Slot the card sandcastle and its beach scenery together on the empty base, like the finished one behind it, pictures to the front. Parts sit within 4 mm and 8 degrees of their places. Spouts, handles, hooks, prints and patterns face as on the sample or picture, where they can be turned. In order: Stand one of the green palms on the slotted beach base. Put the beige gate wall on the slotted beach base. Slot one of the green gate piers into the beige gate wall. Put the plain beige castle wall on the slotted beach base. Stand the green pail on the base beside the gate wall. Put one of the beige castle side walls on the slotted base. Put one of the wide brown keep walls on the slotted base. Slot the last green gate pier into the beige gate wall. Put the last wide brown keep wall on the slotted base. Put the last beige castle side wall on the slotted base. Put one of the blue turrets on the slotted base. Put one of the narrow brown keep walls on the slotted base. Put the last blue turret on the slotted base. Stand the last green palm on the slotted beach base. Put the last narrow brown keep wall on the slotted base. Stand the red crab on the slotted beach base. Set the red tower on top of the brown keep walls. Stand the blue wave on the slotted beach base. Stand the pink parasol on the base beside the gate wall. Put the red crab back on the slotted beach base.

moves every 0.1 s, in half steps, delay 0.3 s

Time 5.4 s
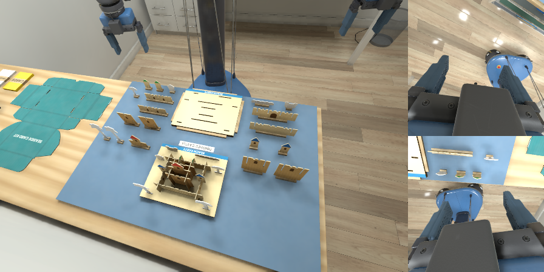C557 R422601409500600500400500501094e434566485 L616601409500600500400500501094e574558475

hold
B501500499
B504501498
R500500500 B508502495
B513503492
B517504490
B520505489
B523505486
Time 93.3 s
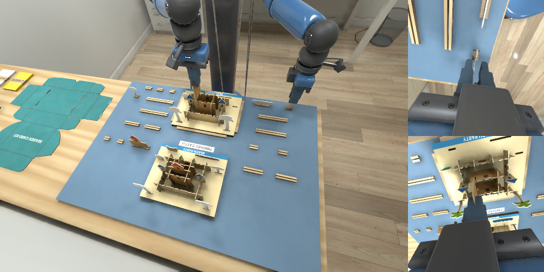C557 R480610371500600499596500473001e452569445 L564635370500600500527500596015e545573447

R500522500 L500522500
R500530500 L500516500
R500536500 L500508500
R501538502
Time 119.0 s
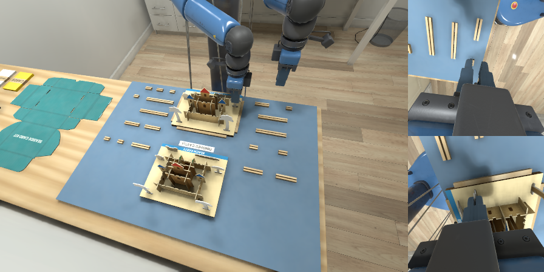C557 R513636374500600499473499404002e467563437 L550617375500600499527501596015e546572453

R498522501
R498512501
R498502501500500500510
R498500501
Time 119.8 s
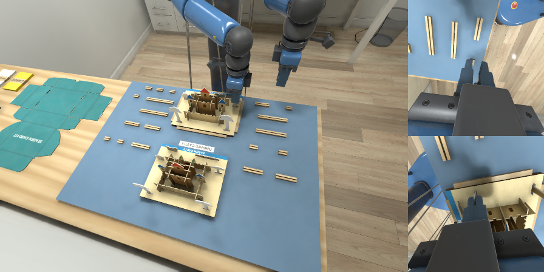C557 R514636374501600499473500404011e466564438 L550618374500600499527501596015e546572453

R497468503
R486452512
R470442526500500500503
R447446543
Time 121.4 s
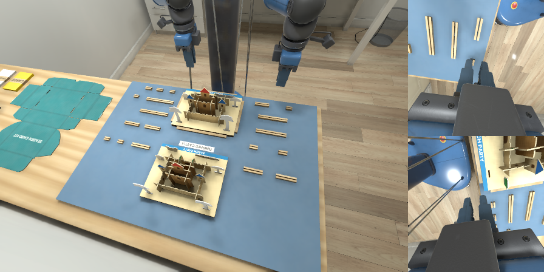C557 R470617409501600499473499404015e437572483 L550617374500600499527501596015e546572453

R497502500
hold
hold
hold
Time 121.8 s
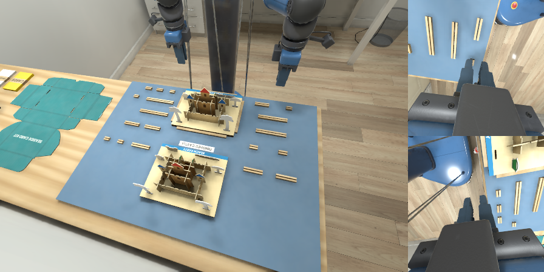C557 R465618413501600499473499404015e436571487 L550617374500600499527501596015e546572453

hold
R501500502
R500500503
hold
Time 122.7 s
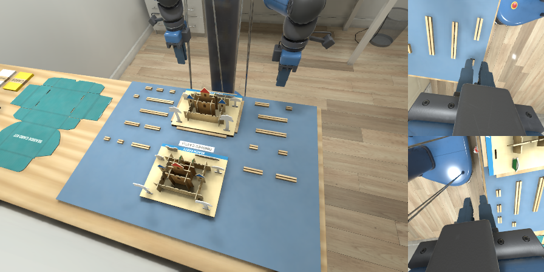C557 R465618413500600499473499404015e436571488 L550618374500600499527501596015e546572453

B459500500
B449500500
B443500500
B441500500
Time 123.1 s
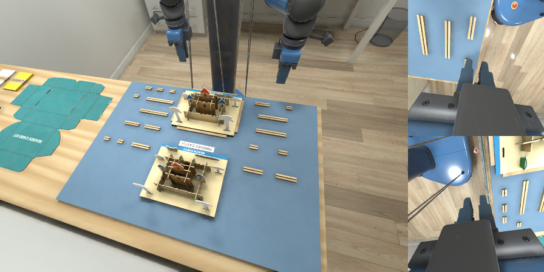C557 R467618422501600500473500404015e439571498 L553618383500600500527500596015e549572464

B444500500
B451500499
R499502493 B460500499
B472500500
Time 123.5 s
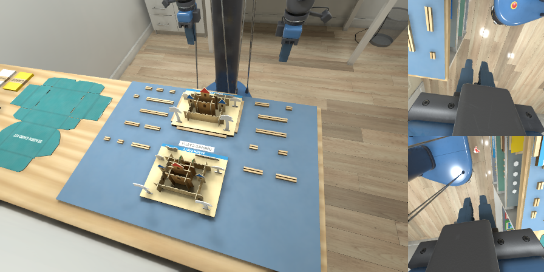C557 R474618447500600499473499404015e444571517 L559617407500600499527501596015e554572483

B485500500
hold
hold
hold
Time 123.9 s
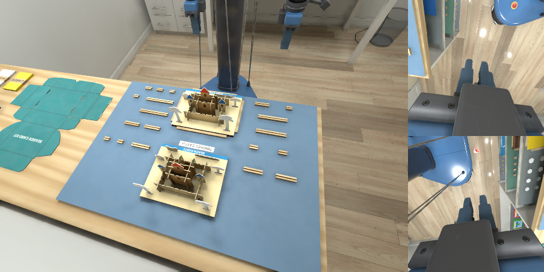C557 R478618462500600499473499404015e449571535 L564617423500600499527501596015e559572501

hold
hold
hold
hold
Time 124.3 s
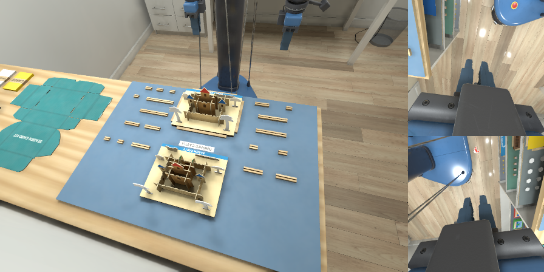C557 R478618461500600500473500404015e449571536 L563618421500600500527500596015e559572501

hold
hold
hold
R500502500 L500502500
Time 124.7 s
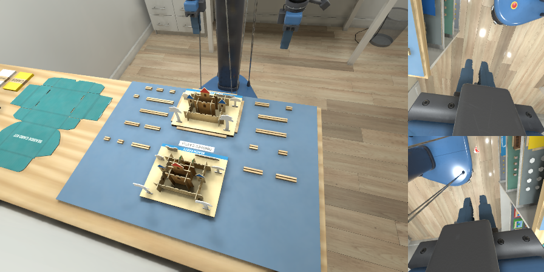C557 R478618462500600499473499404015e449571536 L563617423500600499527501596015e559572502

R501504502 L501504502
R500510503e500514500 L500510503e500514500
R498518501e500524500 L498518501e500524500
R500526500e500528500 L500524500e500528500
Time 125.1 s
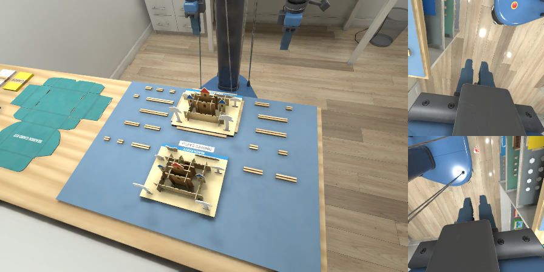C557 R478618461500600499473500404015e449571536 L563618422500600499527501596015e559572501

R502530499e500532500 L500530497e500532500
R500536500e500538500 L500538500e500538500
R500542500e500540500 L500542500e500540500
R500546500e500540500 L500546500e500540500
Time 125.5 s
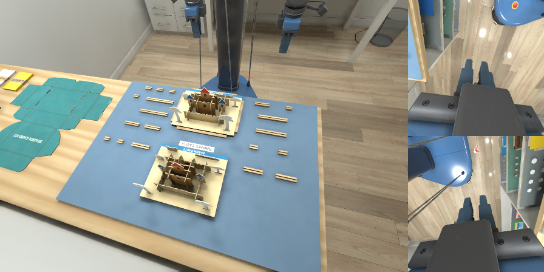C557 R478623462500600499473499404015e449575536 L563623422500600499527501596015e559576502

R500548500e500540500 L500548500e500540500
R500546500e500540500 L500546500e500540503
R500540500e500540500 L500540500e500540500
R500538500e500540500 L500536500e500540500
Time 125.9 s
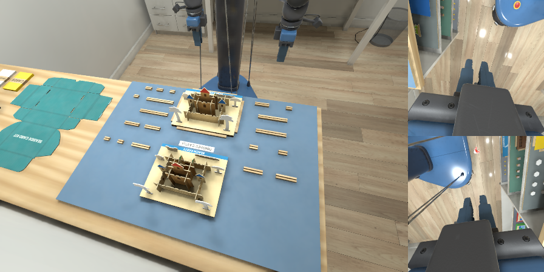C557 R478633462500600499473499404015e449584536 L563633422500600499527501596015e559585501

R500538500e500540500 L500538500e500540500
R498538501e500540500 L500540500e500540500
R500540500e500540500 L500540500e500540500
R500542500e500540500 L500540500e500540500
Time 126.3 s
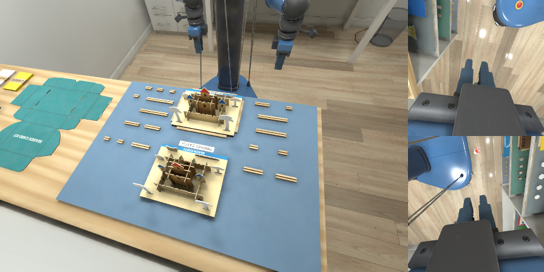C557 R478644462500600499473499404015e449595536 L563643422500600499527501596015e559596502

R500540500e500540500 L500540500e500540500
R500536500e500540500 L500538500e500540500
R500538500e500540500 L500540500e500540500
R500540500e500540500 L500538500e500540500
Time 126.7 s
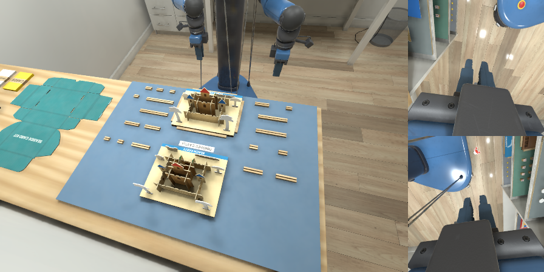C557 R478653462500600499473499404015e449604536 L563652422500600499527501596015e559605502

R500540500e500540500 L501538502e500540500
R500540500e500540500 L500540500e500540500
R500540500e500540500 L500540500e500540500
R500540500e500540500 L500538500e500540500
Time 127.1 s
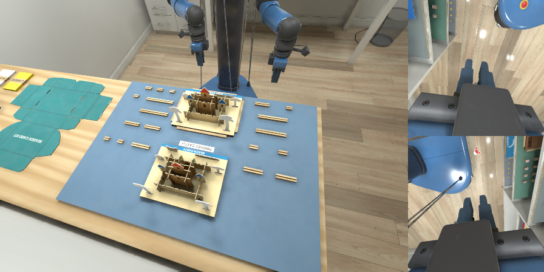C557 R478662462500600499473499404015e449613536 L563661422500600499527501596015e559614502

R500538500e500540500 L500538500e500540500
R501536502e500540500 L500538500e500540500
R500540500e500540500 L500542500e500540500
R500542500e500540500 L500540500e500540500
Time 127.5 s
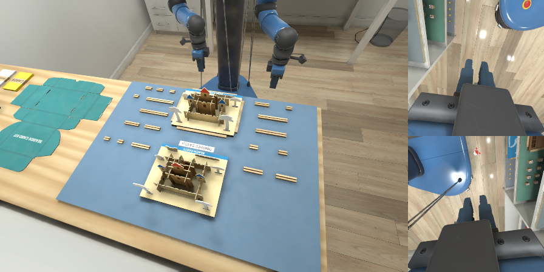C557 R478670462500600499473499404015e449620536 L563669422500600499527501596015e559621502

R500538500e500540500 L500538500e500540500
R500540500e500540500 L500540500e500540500
R500540500e500540500 L500540500e500540500
R500540500e500540500 L500540500e500540500
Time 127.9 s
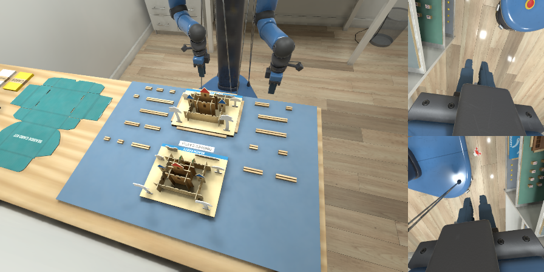C557 R478679462500600499473500404015e449629536 L563678422500600499527501596015e559630502

R500538500e500540500 L500538500e500540500
R500538500e500540500 L500538500e500540500
R500538500e500540500 L500538500e500540500
R500538500e500540500 L500538500e500540500
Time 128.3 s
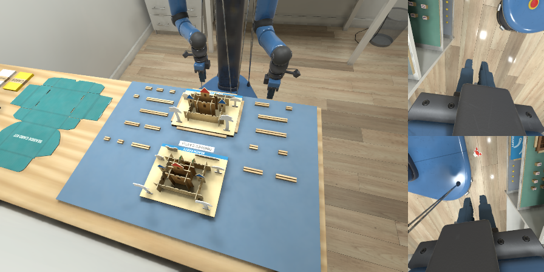C557 R478688462500600499473499404015e449638536 L563687422500600499527501596015e559639502

R500538500e500540500 L500538500e500540500
R500540500e500540500 L500540500e500540500
R500540500e500540500 L500540500e500540500
R498538501e500540500 L500538500e500540500
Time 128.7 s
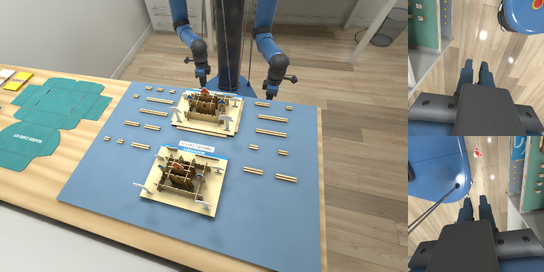C557 R478697462500600499473499404015e449649536 L563697422500600499527501596015e559650502

R500538500e500540500 L500538500e500540500
R501540502e500540500 L500540500e500540500
R500540500e500540500 L498540501e500540500
R500538500e500540500 L498538501e500540500
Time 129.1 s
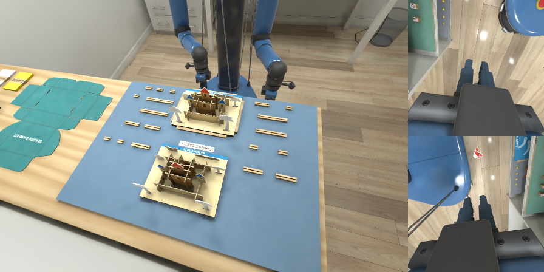C557 R478705462500600499473499404015e449655536 L563705422500600499527501596015e559657502

R500532500e500540500 L500532500e500540500
R500526500e500538500 L500526500e500538497
R500520500e500528500 L500520500e499528498
R500512500e500514500 L500512500e500514500
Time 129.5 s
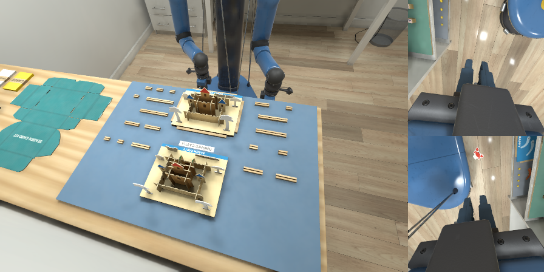C557 R478715462500600499473499404015e449667536 L563714422500600499527501596015e559668502

R500506500e500504500 L500506500e500504500
hold
hold
R500504500500502500540
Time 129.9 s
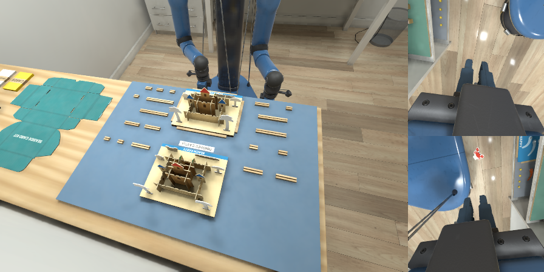C557 R478718462500600499473499404015e449671536 L563717422500600499527501596015e559672501

R502516499500508500540
R506530498500514500540
R507546496500524500540
R510560494500532500534
R512566492500534500500
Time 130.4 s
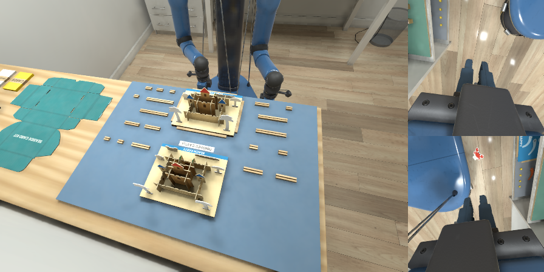C557 R478720462500600499469499405017e449671536 L563717422500600499527501596015e559672501

R510566494500534500500
R510564494499534498500
R510564494499534498500
R510564494500534500500
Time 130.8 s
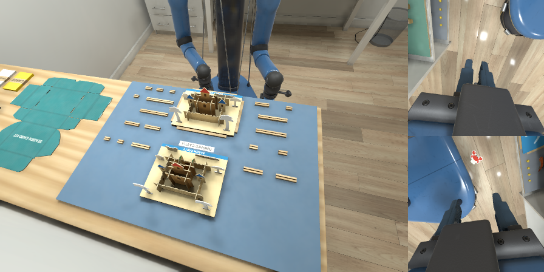C557 R481734460500600500447500415058e449671533 L563717422500600499527501596015e559672501

R512564492500534500500
R512566492499534498500
R510564494499534498500
R512564495500534500500
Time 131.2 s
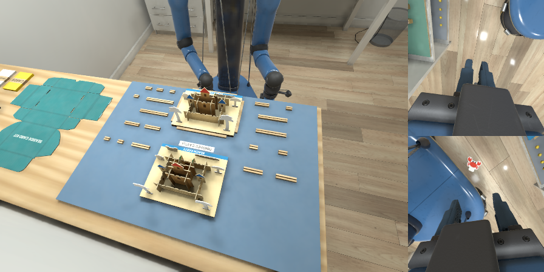C557 R483748459500600500427500432058e451672529 L563717422500600499527501596015e559672501

R512564492500534500500
R510564494500534500500
R510562494499532498500
R509550495499526498500
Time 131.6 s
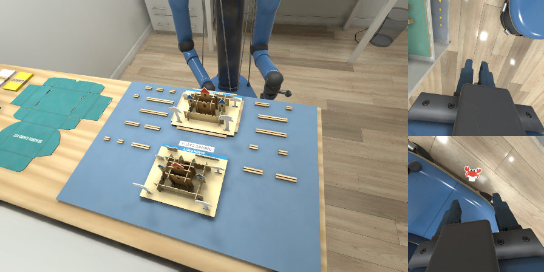C557 R486763457500600499411500454058e454673522 L563717422500600499527501596015e559672501

R505534496500520500500
R502516499500510500500
hold
R500500500
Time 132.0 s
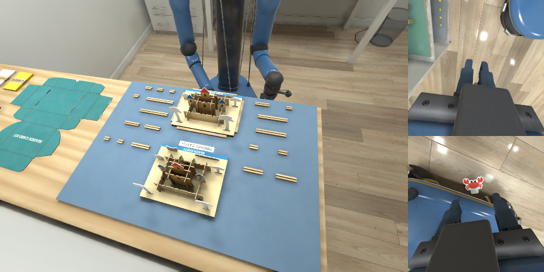C557 R488776456500600499403500475058e458673515 L563717422500600499527501596015e559672501

hold
R502502499500500500494
R503516500
R504530502500498500500
R503536500
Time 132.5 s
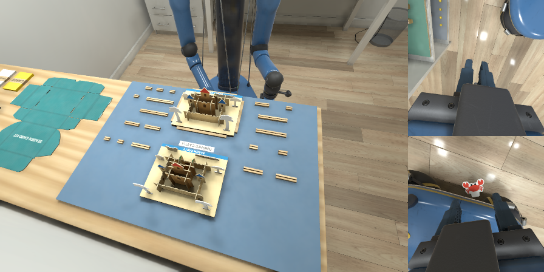C557 R488777456500600499403500477058e458673515 L563718422500600499527501596015e559672501

R500534500
R500524500
R500514500
R500508500
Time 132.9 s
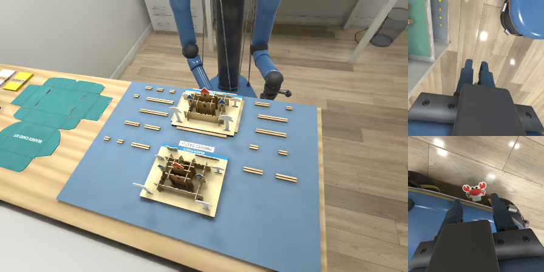C557 R488783456500600499403500476052e460672510 L563717422500600499527501596015e559672501

R500502500
hold
hold
hold
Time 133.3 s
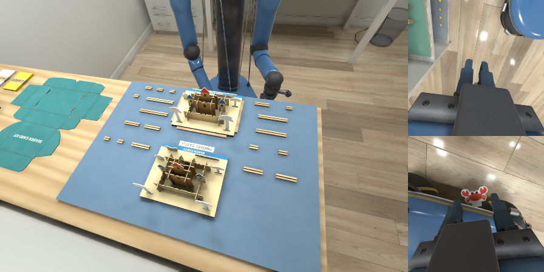C557 R488787456500600499403500476052e462672507 L563717422500600499527501596015e559672501

R500492500
R500486500500502500475
R498492494500512500500
R492500488500524500500
R493500482500530500500
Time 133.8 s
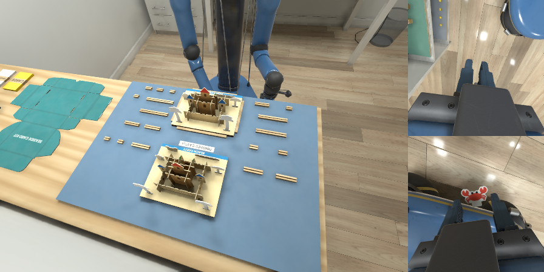C557 R488786456500600499403500476052e462672507 L563718422500600499527501596015e559672501

R493500485500530500500
R494500484500530500500
R494502484500530500500
R493502485500530500500
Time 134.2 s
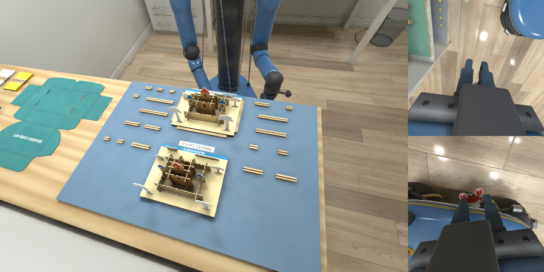C557 R487785453500600499400500495027e462672506 L563718422500600499527501596015e559672501

R493500485500530500500
R494500484500530500500
R495500485500528500500
R496500493500518500500
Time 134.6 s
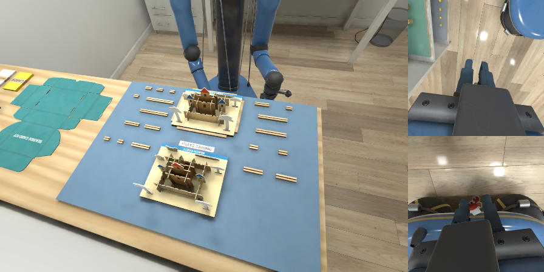C557 R485786450500600499402500518027e463671502 L563718422500600499527501596015e559672501

hold
R500500500
hold
hold
